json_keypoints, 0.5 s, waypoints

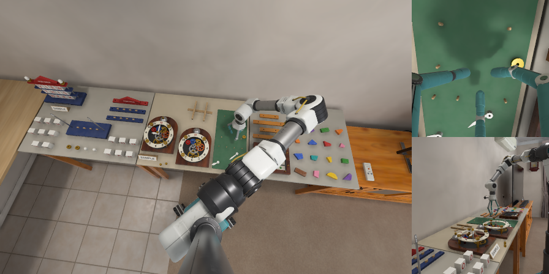R 283 -518 83, 0 0 -100, -95 -32 0, 37, tips 0 -25 200, 22 13 199, -22 12 200. Base. Head -39 67. Camera 19 -49 1228, 30 -24 -92, -62 -78 0
{"arm": {"points": [283.6, -518.2, 202.6, 310.6, -508.8, 82.5, 256.1, -527.1, 82.6], "thumb": [0.0, -25.1, 199.8], "index": [21.8, 12.8, 199.2], "middle": [-21.8, 12.4, 199.7]}, "base": [0.0, 0.0, 0.000], "head": [-0.674, 1.170]}

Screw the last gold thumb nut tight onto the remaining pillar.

{"arm": {"points": [239.5, -582.5, 176.4, 262.2, -564.8, 56.5, 217.5, -600.4, 56.4], "thumb": [0.0, -24.8, 199.6], "index": [21.2, 12.1, 200.0], "middle": [-21.6, 12.2, 199.8]}, "base": [0.1, -0.1, 0.000]}
